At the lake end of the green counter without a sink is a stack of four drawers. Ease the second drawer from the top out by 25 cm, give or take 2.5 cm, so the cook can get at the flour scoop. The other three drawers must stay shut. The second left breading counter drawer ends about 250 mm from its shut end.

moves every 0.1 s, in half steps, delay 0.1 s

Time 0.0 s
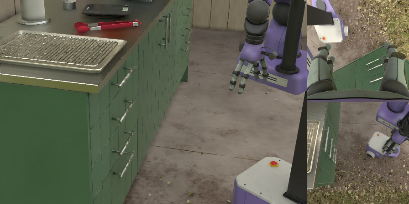C526 R587659620500600500429500429126t518426647i518574647m482574647r482426647e610536673

hold
Re491502504
Re477504512
Re468504518
Re465506519
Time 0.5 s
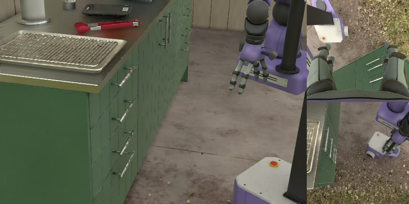C526 R587659620500600500429500429126t518426647i518574647m482574647r482426647e605537675

Re463508520
Re461510521
Re458512520
Re456514520
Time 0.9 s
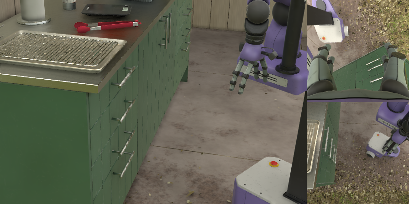C526 R587659620500600500429500429126t518426647i518574647m482574647r482426647e597539680

Re453518522
Re451522523
Re449524523
Re446530522
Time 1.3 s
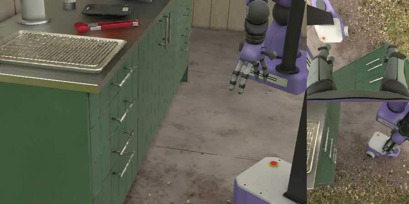C526 R587659620500600500429500429126t518426647i518574647m482574647r482426647e586543684

Re445534523
Rt500501500i500499500m500499500r500501500e442540522
R491504504496502502500t500507500i500494500m500494500r500506500e460528523
R475510513493504505500t500512500i500488500m500488500r500512500e487506525
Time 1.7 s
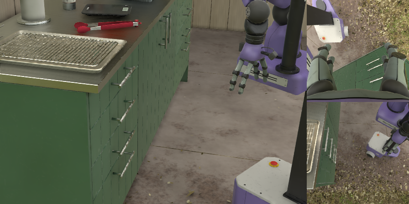C526 R586659620500600499429499430126t518429647i518571647m482571647r482429647e575551689

R455516521488506512500t500511500i500489500m500489500r500511500e504490531
R434524529481510517500t500509499i500490499m500490499r500510499
R418530536479516517500t500506500i500489500m500489500r500511500
R410534539478518520500t500505500i500489500m500489500r500511500
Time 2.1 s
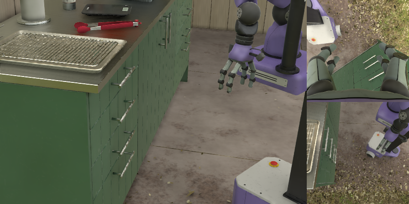C526 R572664626488598487424483437099t518442647i518557647m482557647r482443647e577548696

R408534540480518524500t500505500i500488500m500488500r500512500e516484508
R409534542481520523500t500507500i500489500m500489500r500511500e504496500
R408536540485522521500t500508500i500489500m500489500r500511500e483514505
R410538538488522522500t500508500i500489500m500489500r500511500e456536518
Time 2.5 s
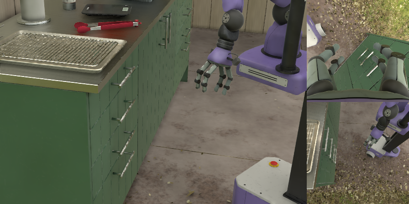C526 R551672634470593477420462453077t518450647i518543647m482543647r482457647e577547698

R409536536490526524500t500509500i500495500m500495500r500505500
R409534536493528525500t500509500i500496500m500496500r500504500
R414534532496530526500t500509500
R419534529497530525500t500504500i500490499m500490499r500510499
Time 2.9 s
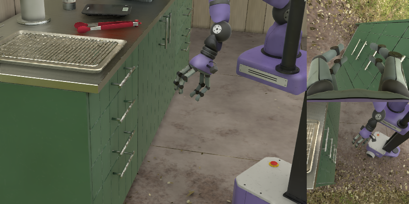C526 R531680642450584480420446472059t518461647i518537647m482537647r482463647e564560704

R425532527498532522500i500499500m500499500r500501500
R431530527498532522500t500502500e463556485
R438530522500530522500
R440530518500530522500
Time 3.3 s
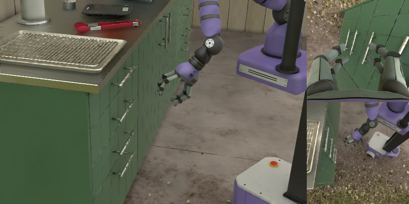C526 R515687648434575493426434490055t518464647i518535647m482535647r482465647e556572701

R443528519500532522500
R447528518502532521500
R453526513502528521500
R459526511500526520500
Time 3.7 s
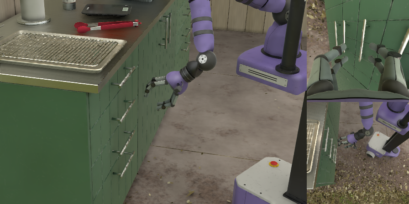C526 R503693652424564510437423506055t518465647i518535647m482535647r482465647e550585695

R471520508499520513500
R481512506499514509500
R490506502500508506500
hold
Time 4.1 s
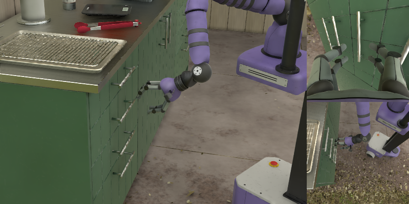C526 R498696654420557519444418513055t518465647i518535647m482535647r482465647e548592691

hold
hold
R488508503t500504500i500496500m500496500r500504500
R473516507t500505500i500495500m500495500r500505500
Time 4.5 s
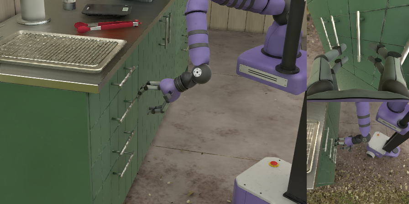C526 R497697654420557519444418513053t518465647i518535647m482535647r482465647e548593691

R459526511t500505500i500495500m500495500r500505500
R451532512t500505500i500495500m500495500r500505500
R449536513t500505500i500495500m500495500r500505500
R451532512t500506500i500494500m500494500r500506500
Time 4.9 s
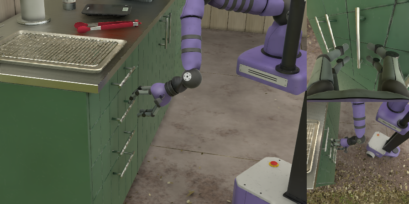C526 R486703656420557519444418513040t518472647i518529647m482529647r482471647e546600692

R461526510t500506500i500494500m500494500r500506500
R471522508t500506500i500494500m500494500r500506500
R478514505500498500500t500506500i500494500m500494500r500506500
R488508503t500505500i500494500m500494500r500506500
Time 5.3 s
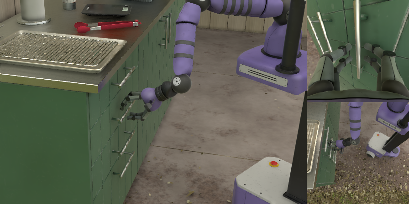C526 R479708658420557519444418513026t518480647i518522647m482522647r482478647e545605693

R494502502t500505500i500494500m500494500r500506500
R498500501t500505500i500494500m500494500r500506500
Rt500505500i500494500m500494500r500506500
Rt500505500i500494500m500494500r500506500
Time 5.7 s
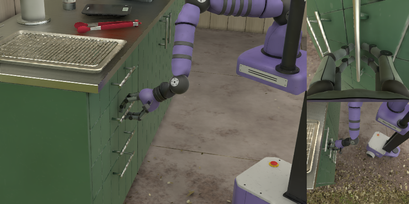C526 R478709658420557519444418513012t518486647i518515647m482515647r482485647e545606693

Rt500505500i500494500m500494500r500506500
Rt500505500i500494500m500494500r500506500
Rt500505500i500494500m500494500r500506500
Rt500501499i500498499m500498499r500502499
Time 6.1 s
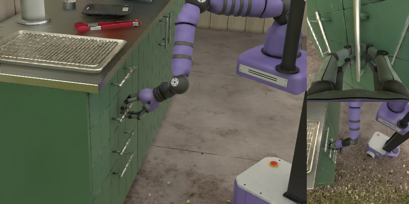C526 R478709658420557519444418513000t518492647i518508647m482508647r482492647e545606693

Rt500509496i500487494m500487494r500513494
Rt500521488i500471482m500471482r500529482
Rt500530480i500459468m500459468r500540468
Rt500530479i500461467m500461468r500538468
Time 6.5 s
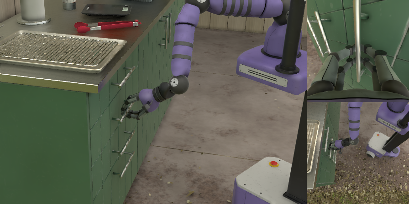C526 R478709659420557519444418513000t518497645i518502644m482504645r482497644e545606693

Ri500463470m500460467r500538468
Ri500462469
R506494498
R512494497
R521494493r500539468
R533494491m500459466
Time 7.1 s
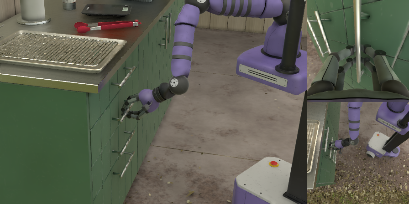C526 R479710659420557519444418513000t519497644i518502644m482505646r482497645e545606693

R547494487
R558492484
R565492484
R572494481
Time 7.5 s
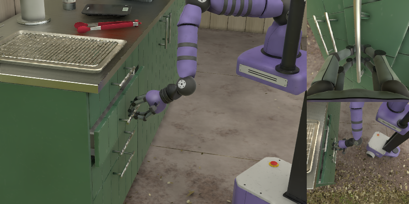C526 R488709656420558519444418513000t519496645i518502644m482506646r482497645e546605691

R578494480
R582494479i500462468
R584494478
R584496478
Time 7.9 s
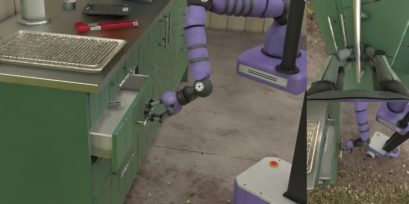C526 R504709652420557519444418513000t519496645i518502644m482506646r482497645e547604686

R584496478
R582496479
R580496480
R575496482
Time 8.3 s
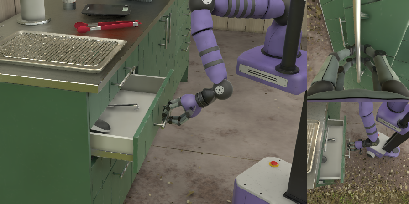C526 R522709648420557519444418513000t519496645i518502644m482506646r482497645e549607679

R567496483
R555496486
R545496488
R531496491
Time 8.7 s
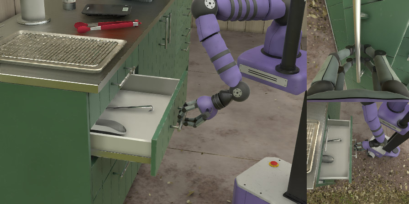C526 R535709645420557519444418513000t519495645i518503645m482505646r482497645e550609672

R522496495
R512496497
hold
hold
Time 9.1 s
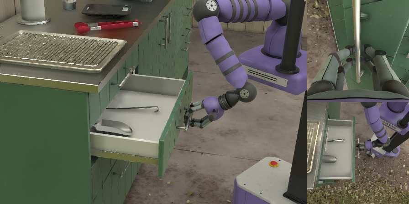C526 R539709644420557519444418513000t519494646i518503645m482505646r482497645e551610671

hold
R502496499499500498500t500516491i500480488m500477486r500521488
R502496499498500494500t500498501i500503502m500501501r500497502
R502496499497500493500t500493501i500509502m500507501r500492502
R504494498497500493500t500487501i500515502m500512500r500487501
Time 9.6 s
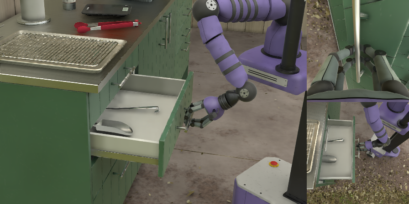C526 R539709644422559518442420514000t519492646i518504646m482507647r482494646e550608673

R508494499t500484500i500518501m500516500r500483500
R513490499501500497500t500483500i500519500m500518500r500481500
R522480495500500496500t500483500i500519500m500519500r500481500
R529470492499500492500t500483500i500519500m500519500r500481500
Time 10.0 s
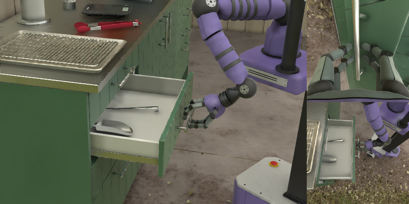C526 R541707644424562518439422514035t519473647i518524647m482525647r482476647e551606673

R534456492497500488500t500486500i500516500m500516500r500484500
R536446492496500486500r500490500
R530446494496500486500
R522452495496500486500t500499500
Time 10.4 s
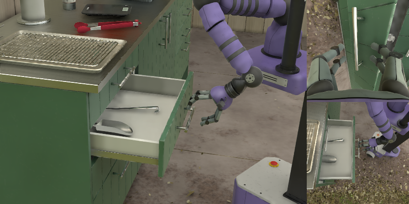C526 R549697642430569516433428516069t519457647i518542647m482542647r482458647e551595677

R514462496498500490500
R507474497500500494500
R504488498
hold
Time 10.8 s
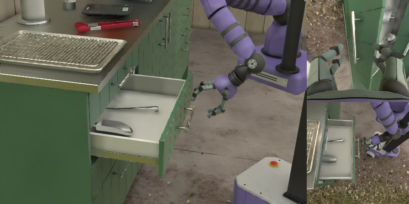C526 R551690641434574515428433516070t519457647i518543647m482543647r482458647e552590680

hold
hold
hold
hold
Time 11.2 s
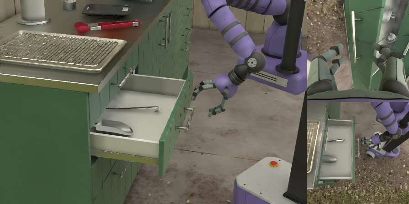C526 R551690641435574515428433516070t519457647i518543647m482543647r482458647e552590680

hold
hold
hold
hold
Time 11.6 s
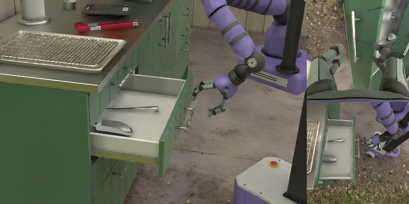C526 R551690641434574515428433516070t519457647i518543647m482543647r482458647e552590680

done
